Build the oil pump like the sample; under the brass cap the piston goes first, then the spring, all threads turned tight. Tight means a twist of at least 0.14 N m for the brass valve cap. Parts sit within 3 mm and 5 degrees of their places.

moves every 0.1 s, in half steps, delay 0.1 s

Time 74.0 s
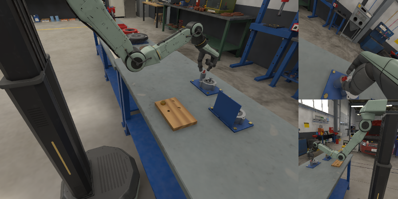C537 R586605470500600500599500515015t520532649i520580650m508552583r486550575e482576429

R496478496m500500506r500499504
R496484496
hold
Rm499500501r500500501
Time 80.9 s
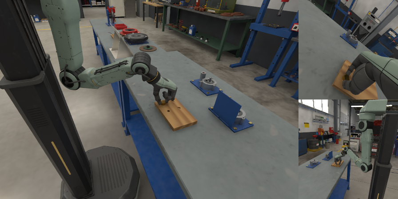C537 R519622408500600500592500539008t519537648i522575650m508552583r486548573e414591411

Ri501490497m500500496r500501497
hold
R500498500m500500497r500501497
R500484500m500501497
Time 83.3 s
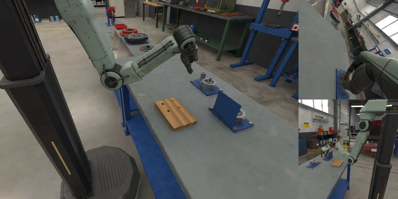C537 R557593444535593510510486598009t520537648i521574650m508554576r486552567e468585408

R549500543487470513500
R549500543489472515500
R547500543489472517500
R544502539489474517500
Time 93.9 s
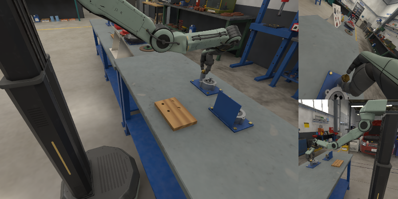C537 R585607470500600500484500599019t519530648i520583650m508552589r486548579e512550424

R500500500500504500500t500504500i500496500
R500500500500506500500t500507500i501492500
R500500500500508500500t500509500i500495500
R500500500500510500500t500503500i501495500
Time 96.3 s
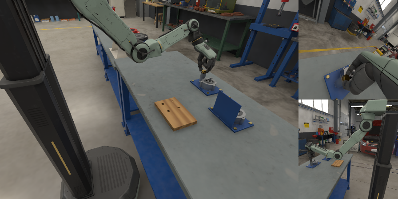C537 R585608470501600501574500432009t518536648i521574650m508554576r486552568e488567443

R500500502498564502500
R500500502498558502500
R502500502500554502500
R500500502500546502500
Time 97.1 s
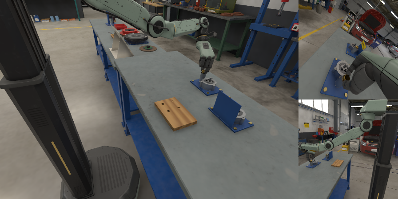C537 R585608470502600500511500401009t519537648i521575650m508554576r486552568e505541455

hold
R500500500500500502500
hold
hold
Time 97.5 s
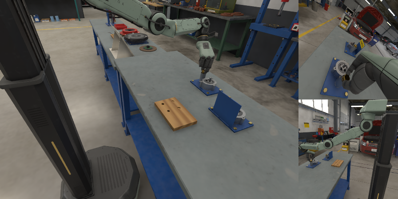C537 R585608470501600500509500400009t519537648i521575650m508554576r486552568e505540455

R502500500500498502500t502506499i501494499
R502500500500494502500t500499500i500499500
R500500500500484502500i500501500
R500502500500474502500
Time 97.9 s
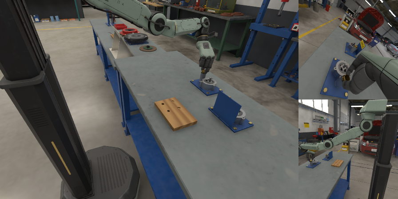C537 R586607470501600500515500401011t518535648i521576650m508554576r486552568e504543454

R500502500500464502500t501499500i500501500
R498500500500456502500i500501500
R498500500500450500500t500495500i499505500
R498502500500442500500t500496500
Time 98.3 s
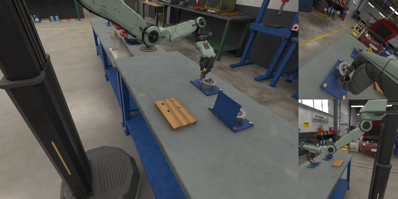C537 R586607470500600500546500411013t519533648i521578650m508554576r486552568e496557449

R498502500500436500500m500500501r500499501
R500500498500432500500m500499507r500498505
R500500498500428500500r500497508
R500502500502426500500m500499506r500497508
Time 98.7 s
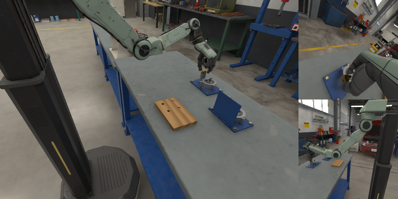C537 R585607470500600499584500446018t519530648i520582650m508553581r486550572e486569440

R500502500502428498500r500499506
R500500500502430498500m500500503r500500504
R500500500500430500500
R500502500500430500500m500500503r500500502
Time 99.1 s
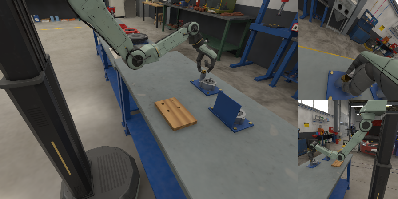C537 R585607470501600499600499499018t519530648i520582650m508552584r486549579e481576431

R500502500502432502500m499500503
R500500500502432502500
R502500500502432500500m500500503
R502500500502432502500
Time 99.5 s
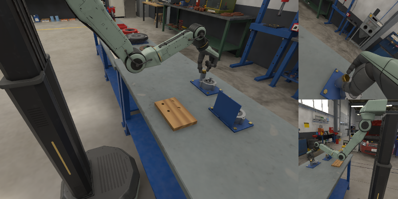C537 R585608470501600499587500549018t519530648i520582650m508552587r486548580e483576425

R500500500502432502500
R500502500502432502500
R500502500502430502500
R500500500502430502500
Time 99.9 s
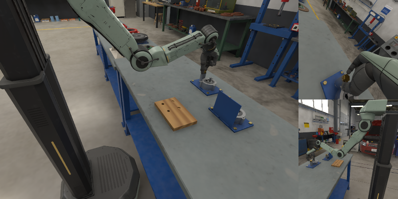C537 R585608470501600500550500587017t519530648i520582650m508552589r486548580e493570422

R500498500500432502500
R500498500500432502500
R500498500500436502500
R500498500500442502500
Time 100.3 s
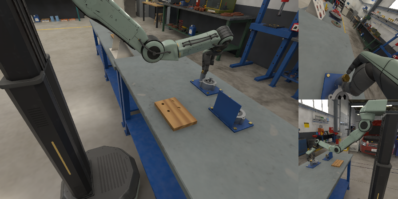C537 R585608470501600500506500600017t519530648i520582650m508552589r486548580e503561422

R500498500500456502500
R500498500500478502500
hold
hold
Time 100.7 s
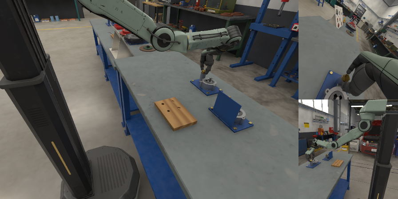C537 R585608470500600500480500598017t519530648i520582650m508552589r486548580e513548424

hold
R500500500500504500500t501503500i501496500
R500502500500506500500t501504500i501494500
R500502500500506500500t501504500i501494500
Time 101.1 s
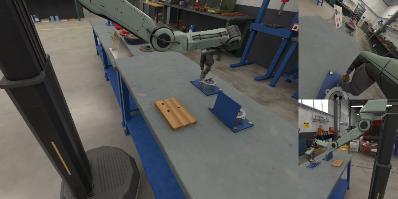C537 R585608470500600500482500598014t520533648i521579650m508552589r486548580e512549424

R500500500500506500500t500504500i500494500
R500498500500508500500t500503500i500496500
R500500498500516500500t500503500i500499499
R500500498500534500500t500502499i501495498
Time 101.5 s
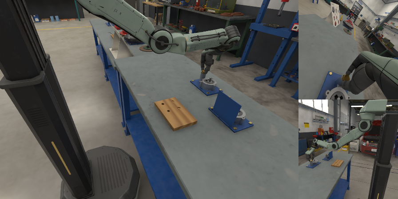C537 R585608470500600500490500600010t519535649i521576651m508552589r486548580e510553423

R500500500500552500500t501506498i502490497m500500498r500500497
R500500500500564498500t501511497i502485496m500500496r500500496
R500500498500570498500t502511497
R498500498500572500500m500500496r500500497
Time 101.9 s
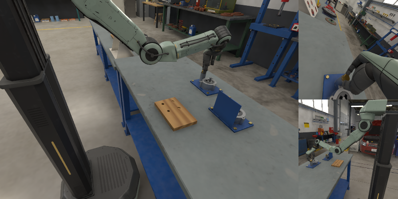C537 R586608470500600500536500593008t519536648i521575650m508552586r486549576e497566422

R498500500500572500500m500500496r500500497
R500500500500570500500m500500496r500500497
R500500500500570500500m500500496r500501497
R498500500498570498500m500500496r500501497
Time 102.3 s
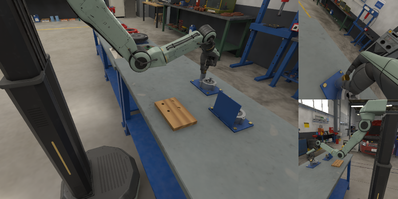C537 R586608470500600501580500561008t520536648i521574650m508552581r486549573e486574424

R498500500498568498500
R498500500498568500500m500500497r500501497
R500500500498568500500
R500500500500568500500m500501498r500501497
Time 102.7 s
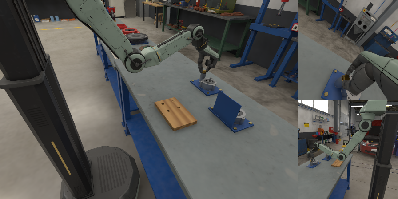C537 R586608470500600500599500512008t520536648i521574650m509552577r486550569e481576429

R498500502500570500500
R498500502498570502500
R500500502498570502500
R500500502498574502500
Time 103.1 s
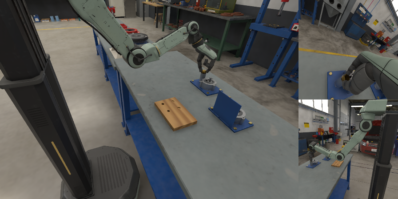C537 R586608470500600501591500459009t519536648i521574650m509553576r486551567e483572437

R500500502498576500500
R500500502498572500500
R500498502500564502500
R500500502500556502500
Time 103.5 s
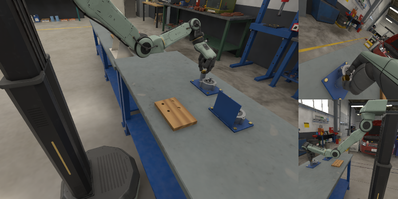C537 R586608470501600500557500418009t519536648i521574650m509553576r486551567e492561447

R500500502500554502500
R500498502500548502500
R500500502500540502500
R500500502500536502500t504512497m500501499r500501500
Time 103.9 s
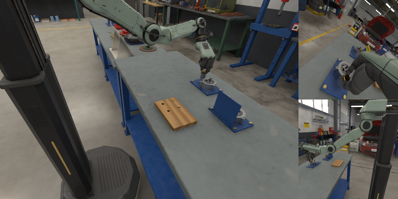C537 R585608470501600500524499403009t519536648i521574650m509553576r486551567e501548453

R500498502502530502500
R500500502502518502500
hold
hold
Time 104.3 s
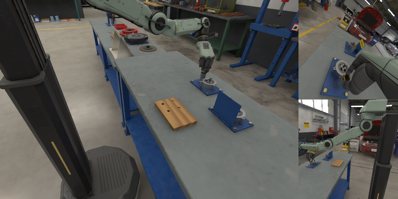C537 R585608470501600500509499400009t519536648i521574650m509554575r486552567e506539455

R502498502502496502500t503510498i502489497
R502500502502492502500t501505499i501495499
R502500502500484500500t500499500i500500499
R500500502500474500500i500501500
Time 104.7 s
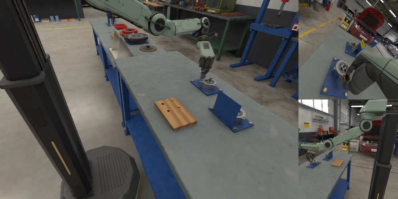C537 R585608470501600500515500401010t519535648i521575650m509554575r486552567e504543454

R500500500500464502500t500499500
R500500500500456502500t500499500i500501500
R498502500500448500500t500498500i500501500
R498502500500442500500t500496500i499504500
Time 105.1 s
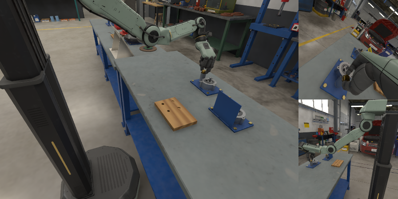C537 R586608470500600500547500412013t519534648i521577650m509554575r486552567e495557449

R498502500500438500500t500496500
R500502500502434500500t500498500
R500502500502428500500i500502499m500499505r500498504
R500500500500426500500m500498509r500499506
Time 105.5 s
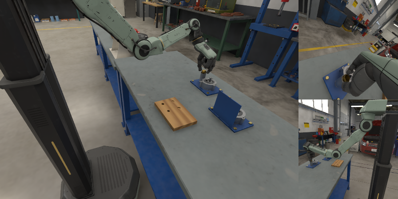C537 R585608471499600500584500446018t519530648i520580650m509554576r486551568e486569440

R500500498500428498500i500502500m499499510r500499506
R500500500502430498500m500498505r500499507
R500502500502432500500m500499504r500499506
R500502500502432500500m500500503r500499505
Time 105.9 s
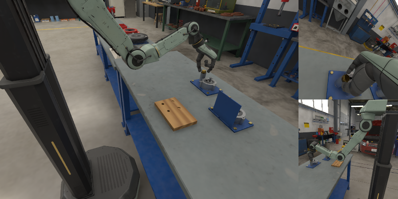C537 R585608470500600499600500498018t519530648i520583650m508551585r486549577e481576431

R500502498502432500500i500499500
R500500498502432502500m500501502r500499501
R500500500502434502500m500501502
R500500500502434500500
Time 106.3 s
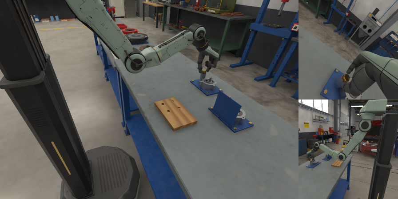C537 R585608470501600499588500548018t519530648i520582650m508552588r486548579e483576425

R502500500500432502500
R502502500500430502500
R500502500502430502500
R500500500502430502500
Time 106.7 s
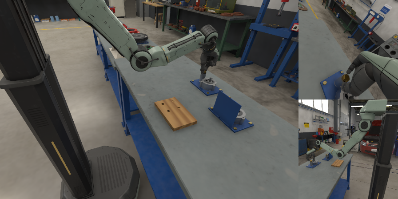C537 R585608470501600499557500582018t519530648i520582650m508553589r486548579e490572423

R500498500502432502500
R500500500500434504500
R500500500500436502500
R500498500500442502500
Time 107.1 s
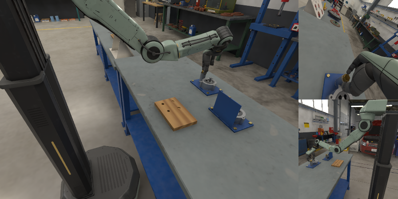C537 R586608470501600500503500600018t519530648i520582650m508553589r486548579e506558422

R500498500500450502500
R500498500500462500500
R498498500500480500500
hold
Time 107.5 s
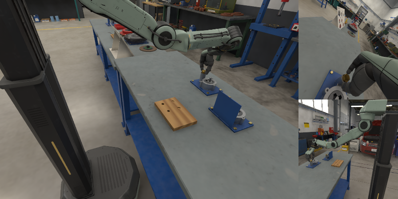C537 R585608470500600500474500597018t519530648i520582650m508553589r486548579e514546424

hold
hold
R500500500500502500500t500501501i500497500
R500500500500504500500t500504501i500495500
R500500500500506500500t500508500i500495500
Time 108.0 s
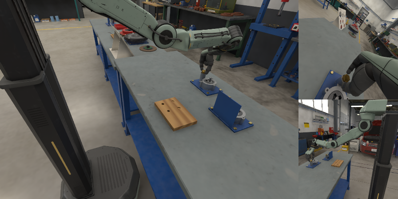C537 R585608470500600500475500597017t519531649i520581650m508553589r486548579e514546424

R500500500500506500500t500506500i500494500
R500500500500508500500t500505500i500495500
R500500500500516500500t501502499i501497499
R500500500500532500500t501507498i501493498m500500498r500501498
